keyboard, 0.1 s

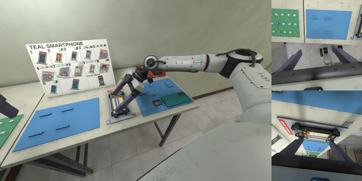R -103 362 322, -67 71 -22, 31 0 -95, 109. L -385 199 104, 0 100 0, 88 0 48, 128. Head -28 42. Camera 407, 0 67 74, 100 0 0

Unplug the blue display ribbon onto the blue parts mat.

-
